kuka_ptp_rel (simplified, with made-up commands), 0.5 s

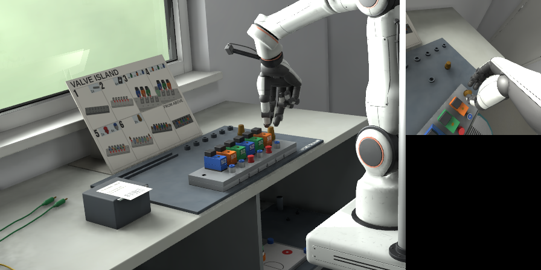R joints 15 -4 116 -45 65 59, 509 -186 101, 2 18 -98, 21 -96 -17, 24, tips 21 44 176, 33 89 178, 9 89 178, -14 57 94, -30 55 84. Torso joints 403. Base. Camera -564 1422 656, 61 -74 -29, -78 -62 -8

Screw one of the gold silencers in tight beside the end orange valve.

PTP_REL {A1 9.36, A2 -5.80, A3 7.14, A4 28.66, A5 -22.11, A6 -42.34}
